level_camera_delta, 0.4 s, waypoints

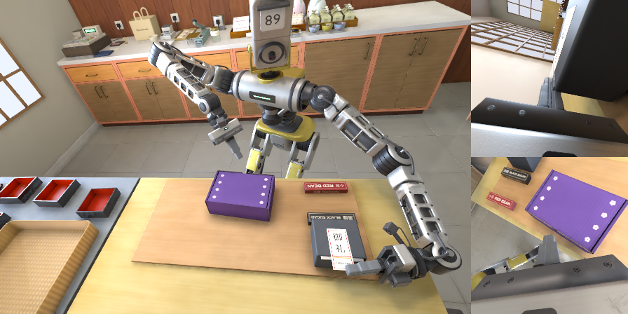R -65 563 621, 39 79 -47, -84 9 -54, 0. L 199 615 228, -100 0 -7, 0 100 1, 0. Base. Camera 700, -9 67 73, 99 13 0

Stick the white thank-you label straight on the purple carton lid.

R552508489498494511501 L500482500500500500500
